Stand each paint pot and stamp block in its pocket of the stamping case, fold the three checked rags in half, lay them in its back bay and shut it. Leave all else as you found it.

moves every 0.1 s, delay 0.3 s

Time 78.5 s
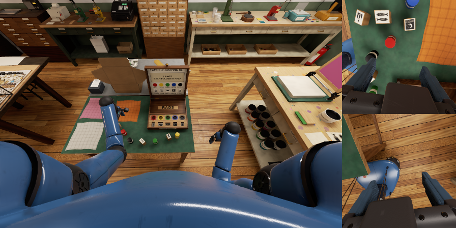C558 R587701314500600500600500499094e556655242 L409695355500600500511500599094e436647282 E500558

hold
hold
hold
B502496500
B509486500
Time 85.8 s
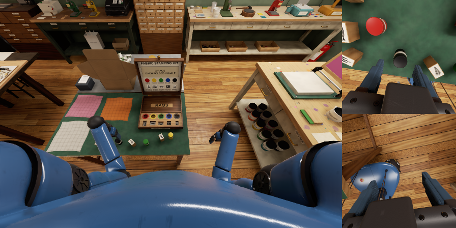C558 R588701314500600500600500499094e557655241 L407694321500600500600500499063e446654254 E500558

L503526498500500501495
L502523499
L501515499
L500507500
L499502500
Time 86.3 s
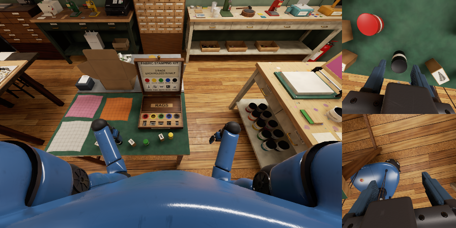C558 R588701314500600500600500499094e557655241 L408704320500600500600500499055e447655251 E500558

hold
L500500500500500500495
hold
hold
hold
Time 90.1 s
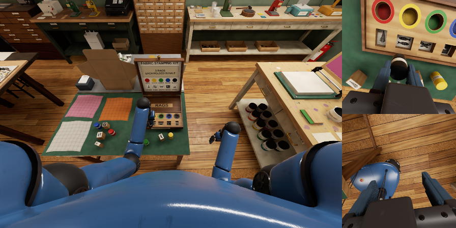C558 R588701314500600500600500499094e557655241 L471690350500600500600500499035e456650274 E500558

L542499521
L542499521
L542499521
L541500520
L539501519
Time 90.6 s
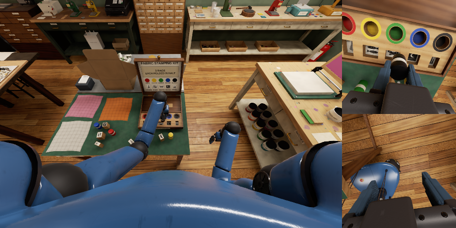C558 R588701314500600500600500499094e557655241 L494690361500600500600500499035e466643288 E500558

L534505517
L527508514
L518508509
L511505505
L505502502
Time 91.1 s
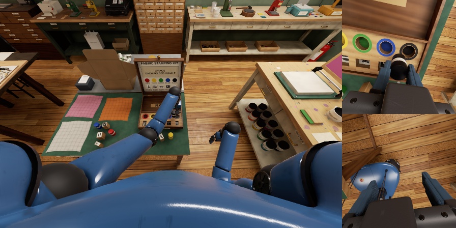C558 R588701314500600500600500499094e556655241 L514693371500600500600500499035e478631300 E500558

hold
hold
L500501501500501500500
L501504502
L501506502
L501507502
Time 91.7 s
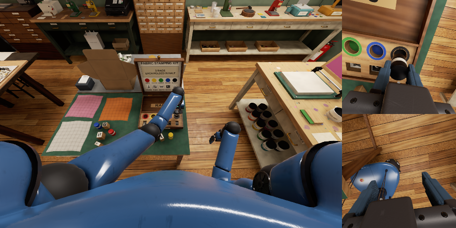C558 R588701314500600500600500499094e557655241 L517694372500600500600500499035e480629302 E500558

L501508501
L501508500
L500508500
L500508500
L500510500
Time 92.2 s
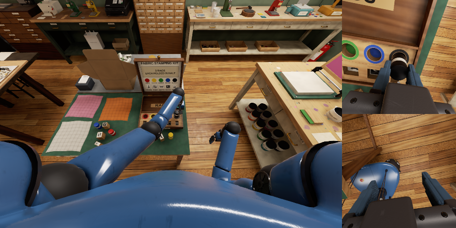C558 R588701314500600500600500499094e557655241 L518698373500600500600500498035e481627304 E500558

L500510500
L500508500
L500506500
hold
hold
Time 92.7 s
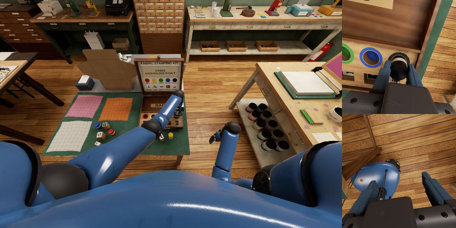C558 R588701314500600500600500499094e557655241 L518704373500600500600500498035e482625305 E500558

hold
L500503499500500500512
hold
hold
hold
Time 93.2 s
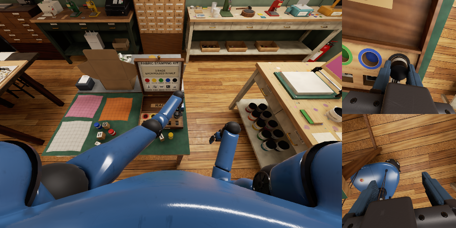C558 R588701314500600500600500499094e557655241 L518704374500600500600500498035e482625305 E500558

hold
hold
hold
hold
L500495500
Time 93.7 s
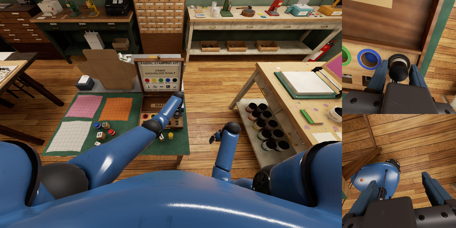C558 R588701314500600500600500499094e557655241 L518705373500600500600500498047e482625305 E500558

L499489500
L497481497500502500500
L495476493500504500503
L490478485500508500500
L485484477500512500504
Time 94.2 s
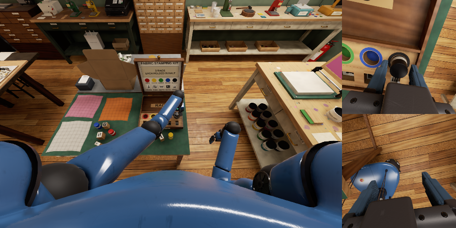C558 R588701314500600500600500499094e557655241 L517700373500600500600500497047e480628303 E500558

L483492473499515500500
L484498473499517500500
L484501474500517500500
L484502475500517501504
L484502475500517501500
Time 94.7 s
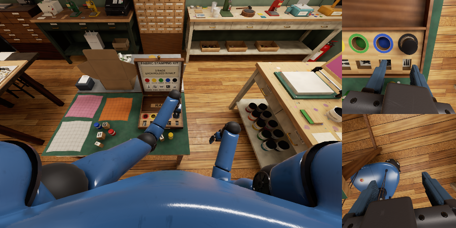C558 R588701314500600500600500499094e557655241 L510693362501600500597499474051e473640291 E500558

L484502475500517500500
L484502474499517500500
L484502475499517500504
L484502475500517500500
L484501475500517500500
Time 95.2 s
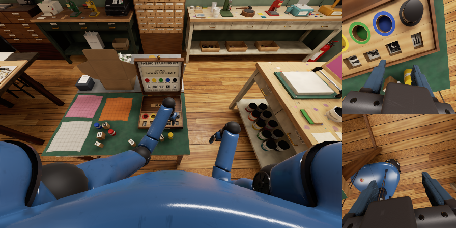C558 R588701314500600500600500499094e557655241 L501694348501600500583500444055e466648277 E500558

L484501475500517501500
L485502475500517501503
L485502476500516500500
L486501478499514500500
L490501483499511500500
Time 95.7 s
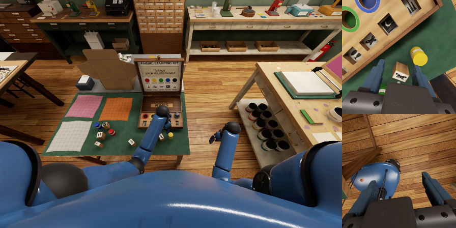C558 R588701314500600500600500499094e557655241 L492695334500600501561500420062e459653263 E500558

L493501489500507500500
L497501495500503500500
hold
hold
L500505500
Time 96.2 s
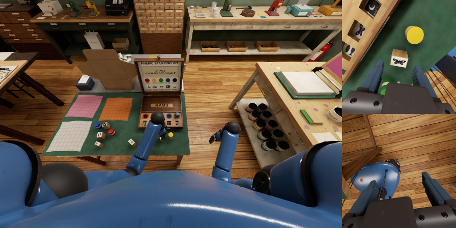C558 R588701314500600500600500499094e557655241 L487695326501600500545500411062e455654255 E500558

L500511500500500501497
L500519500
L500523501
L500521500
L500514500
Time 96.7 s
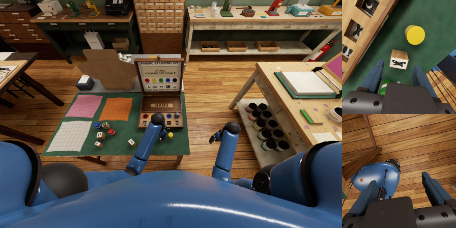C558 R588701314500600500600500499094e557655241 L487700326500600500545500411062e455654255 E500558

L500507500
hold
hold
L500499500500500500495
hold
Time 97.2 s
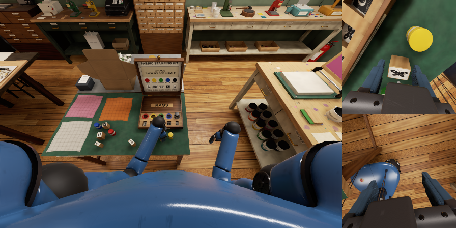C558 R588701314500600500600500499094e557655241 L487707326500600500545500411059e454654254 E500558

L500500500
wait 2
L500500500500500500495
hold
L500499500500500500495
hold
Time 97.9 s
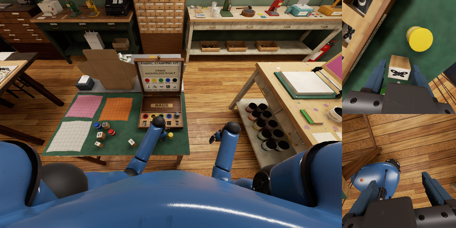C558 R588701314500600500600500499094e557655241 L487707326500600500545500411049e454654254 E500558

L500500500500500500495
hold
L500500500500500500495
hold
hold
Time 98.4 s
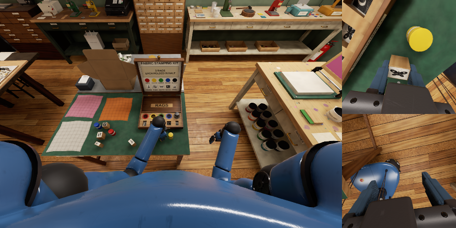C558 R588701314500600500600500499094e557655241 L487707327500600500545500411041e454654254 E500558

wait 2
L500495500
L500488500
L499479502500499500500
L499472506500497500500
L499471513500492500500
L499475519500488500500
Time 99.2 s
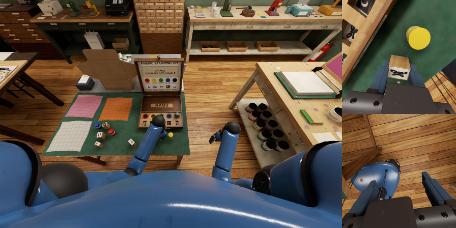C558 R588701314500600500600500499094e557655241 L487702327500600500546500411041e454654255 E500558

R500500500 L499484520500486500500
L498491517500485500500
L498496513500484500500
L499498511501484500500
L499500510501484500500
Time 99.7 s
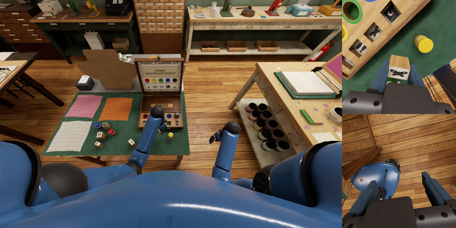C558 R588701314500600500600500499094e557655241 L486691335500600500564500423041e458653264 E500558

L499500510500484500500
L499500511500484500500
L499500511500484500500
L499499510500484500500
L499499510500483500500
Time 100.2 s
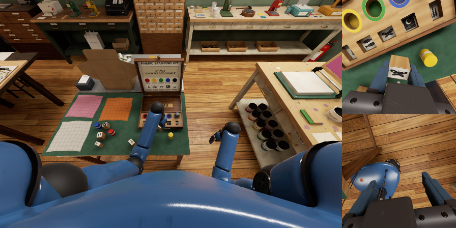C558 R588701314500600500600500499094e557655241 L486691342500600500585500447041e459651269 E500558

L499499510500483500500
L499500510500484500500
L499502512500485500500
L499504514501486500500
L499508517501488499500
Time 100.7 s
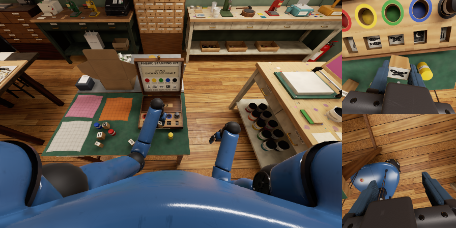C558 R588701314500600500600500499094e557655241 L485691347500600500597500476041e460650274 E500558

L498512518500489499500
L498510515500492500500
L499507510500496500500
L500503505
hold
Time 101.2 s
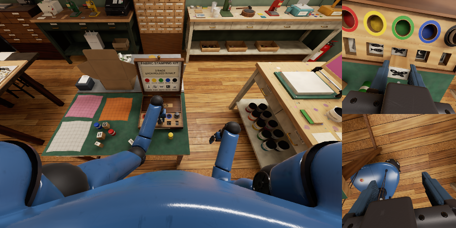C558 R588701314500600500600500499094e557655241 L485695356500600500600500497041e461647280 E500558

hold
hold
hold
L500501500
L500502500500499501500
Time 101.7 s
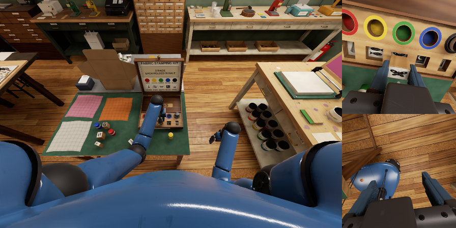C558 R588701314500600500600500499094e557655241 L485696357501600500600499498041e461647282 E500558

L500503500
L500505499
L500508499
L500510500
L500511500
L500512500
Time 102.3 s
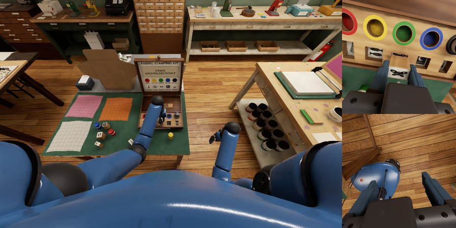C558 R588701314500600500600500499094e557655241 L485698357500600500600500499041e461647281 E500558

L500510499
L500507500
L500504500
hold
hold
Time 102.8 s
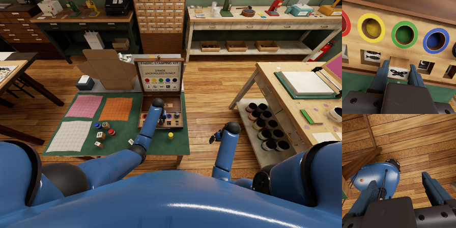C558 R588701314500600500600500499094e557655241 L485704357500600500600500499041e461647281 E500558

hold
L499502500500500500512
hold
hold
hold
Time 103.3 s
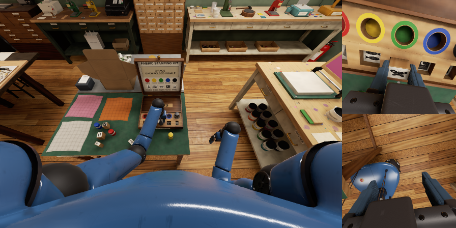C558 R588701314500600500600500499094e557655241 L485705357500600500600500499041e461647281 E500558

L500500500
hold
hold
hold
L500494500
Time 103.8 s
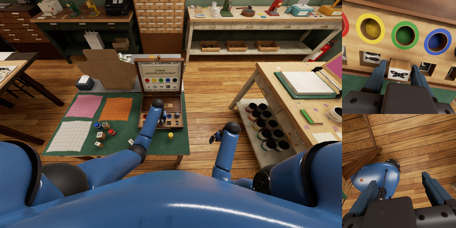C558 R588701314500600500600500499094e557655241 L485705357500600500600500499053e461647281 E500558

L501488499
L503481496
L507476491
L514478481
L520485472500501500500
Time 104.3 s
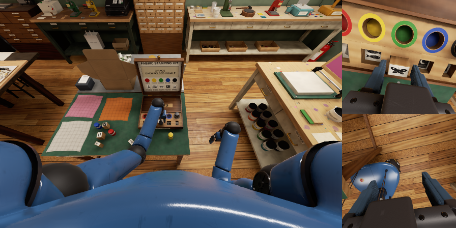C558 R588701314500600500600500499094e557655241 L485700356500600500600500499053e461647280 E500558

L524494466
L527500464
L527504463
L525504466
L518503475
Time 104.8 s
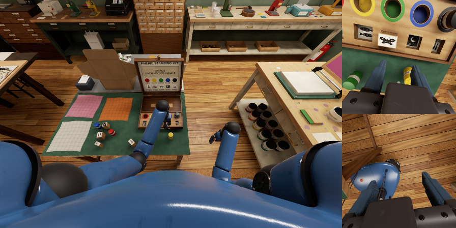C558 R588701314500600500600500499094e557655241 L496694341500600501600500498053e462651271 E500558

L511502484
L506501492
hold
hold
hold
